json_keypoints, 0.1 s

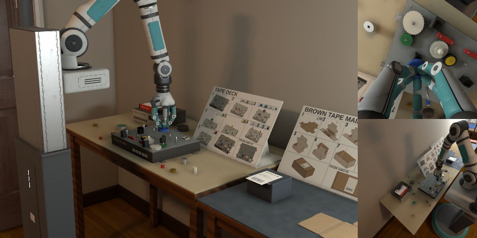R 413 -131 934, 0 -1 -100, 45 89 -1, 12, tips 0 -13 144, 14 -5 145, 9 11 145, -8 11 145, -14 -5 145. Base. Camera -732 -1683 1484, 60 76 -26, 78 -62 0
{"arm": {"points": [413.3, -130.5, 1054.4, 406.3, -145.4, 934.5, 420.4, -117.2, 934.4], "thumb": [0.0, -13.0, 144.2], "index": [13.5, -4.7, 145.4], "middle": [9.0, 11.4, 144.9], "ring": [-7.9, 11.2, 145.3], "little": [-14.2, -5.0, 145.1]}, "base": [0.0, 0.0, 0.000]}

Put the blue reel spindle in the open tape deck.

{"arm": {"points": [394.0, -83.2, 1054.1, 389.3, -92.3, 934.1, 398.3, -74.4, 934.1], "thumb": [0.0, -7.2, 140.6], "index": [2.2, -0.5, 138.8], "middle": [1.9, 2.5, 137.8], "ring": [-0.8, 1.6, 138.6], "little": [-2.7, -0.8, 138.6]}}
